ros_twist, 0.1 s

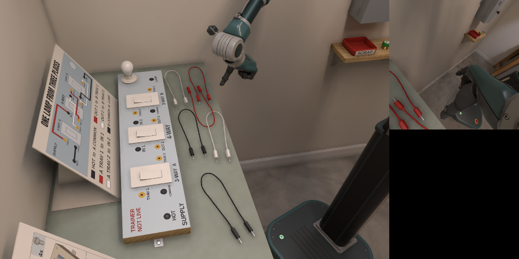R 217 -462 106, 2 -23 -97, -100 -3 -1, 72, tips 15 -12 123, 15 106 124, 6 43 74, -10 40 66, -21 39 60. Base. Camera 813 236 787, -36 -59 -72, -86 51 1

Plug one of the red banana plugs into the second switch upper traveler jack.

twist: {linear: {x: 0.000, y: 0.000, z: 0.000}, angular: {x: 0.00, y: 0.00, z: 0.00}}
gripper: {position: 0.072}
thumb: {thumb_x: 0.000, thumb_y: 0.000, thumb_z: 0.000}
index: {index_x: 0.000, index_y: 0.000, index_z: 0.000}
middle: {middle_x: 0.000, middle_y: 0.000, middle_z: 0.000}
ring: {ring_x: 0.000, ring_y: 0.000, ring_z: 0.000}
little: {little_x: 0.000, little_y: 0.000, little_z: 0.000}
cmd_vel: {linear: {x: 0.236, y: -0.091}, angular: {z: -0.20}}
